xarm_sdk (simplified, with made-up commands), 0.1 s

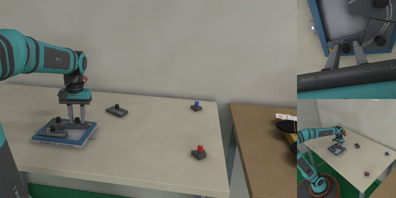R 450 96 48, 0 0 -100, -33 94 0, 32. Camera -350 -476 535, 87 31 -38, 35 -94 3
arm.set_servo_cartesian([450.2, 96.4, 47.9, 180.0, 0.1, -160.8])
arm.set_gripper_position(248)

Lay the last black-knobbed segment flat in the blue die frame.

arm.set_servo_cartesian([453.3, 94.7, 69.8, 179.9, 0.1, -161.7])
